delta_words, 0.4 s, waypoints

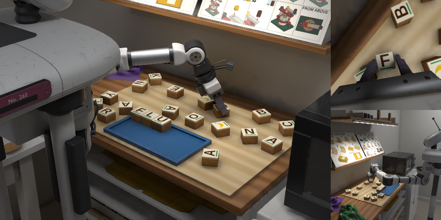R 185 733 1467, 43 90 9, 20 0 -98, 53. Base. Camera 1624, 0 45 89, 100 0 0

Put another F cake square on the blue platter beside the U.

R down 6 cw 1 close 7 B500500500
